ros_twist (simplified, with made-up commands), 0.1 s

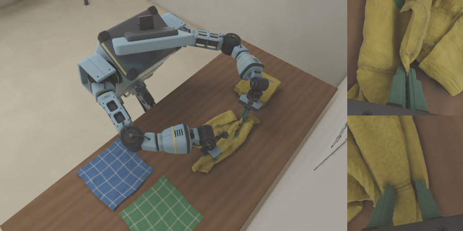R 650 -69 811, 17 25 -95, 97 -22 11, 31. L 631 230 811, 6 -44 -90, -100 -3 -6, 2. Base. Camera 879 -669 1903, -39 47 -79, 74 67 4

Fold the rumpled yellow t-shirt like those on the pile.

right_twist: {linear: {x: 0.009, y: 0.002, z: -0.002}, angular: {x: 0.00, y: 0.00, z: 0.00}}
right_gripper: {position: 0.021}
left_twist: {linear: {x: 0.000, y: 0.000, z: 0.000}, angular: {x: 0.00, y: 0.00, z: 0.00}}
left_gripper: {position: 0.000}
cmd_vel: {linear: {x: 0.000, y: 0.000}, angular: {z: 0.00}}
